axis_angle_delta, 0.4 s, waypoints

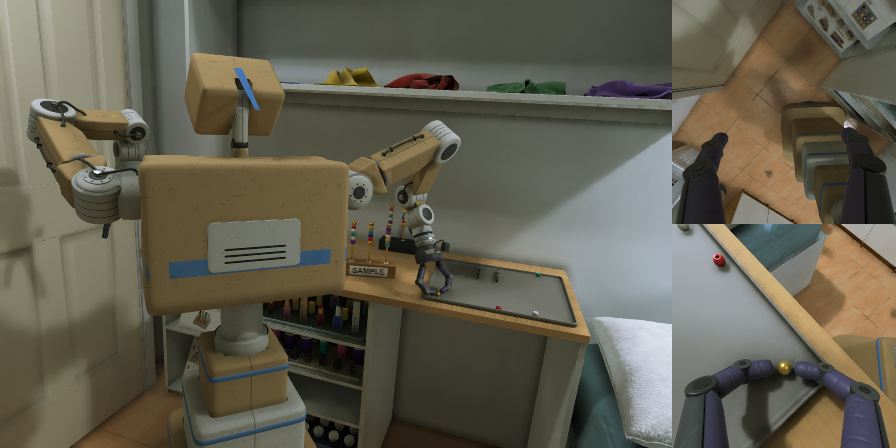R 0 -570 9, -52 -3 -85, -7 100 1, 21, tips 0 -19 130, 0 19 131. L 409 217 136, 0 0 -100, 0 -100 0, 126, tips 0 75 146, 0 -74 147. Base. Camera -984 233 521, 88 -41 -25, -41 -91 5

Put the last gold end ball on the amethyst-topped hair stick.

right position: 0.0 0.0 -0.1; rotation: -0.86 0.50 0.07 0.1; gripper: 2.1; thumb: 0.0 0.0 0.0; index: 0.0 -0.1 0.0
left position: 0.0 0.0 0.0; rotation: -0.67 -0.74 -0.01 0.1
base: 0.0 0.0 0.0
